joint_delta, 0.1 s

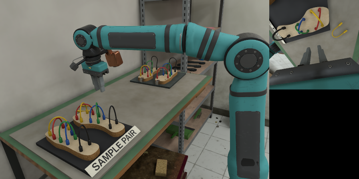R joints -14 2 87 -6 92 105, 656 123 162, 0 -11 -99, 100 -3 0, 24. Camera 47 670 490, 56 -73 -39, -81 -58 -6

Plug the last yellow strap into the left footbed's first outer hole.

R536540463583465646500
